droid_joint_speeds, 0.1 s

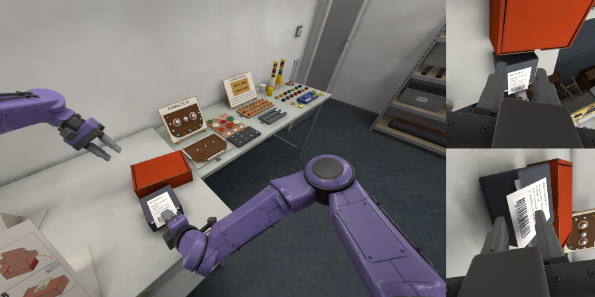R joints 92 6 65 117 -147 -74 38, 398 168 83, 64 59 -50, 42 27 86, 36. L joints 137 26 -4 64 40 -95 28, 578 371 220, 0 -48 -88, 39 -81 44, 36. Torso joints 730. Base. Head -2 42. Camera 134 -2 633, 74 -3 -67, -4 -100 0

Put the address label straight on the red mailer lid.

[0.00, 0.00, 0.00, 0.00, 0.00, 0.00, 0.00, 0.62, 0.00, 0.00, 0.00, 0.00, 0.00, 0.00, 0.00, 0.61, 0.000, 0.000, 0.000, 0.00, 0.00, 0.00]
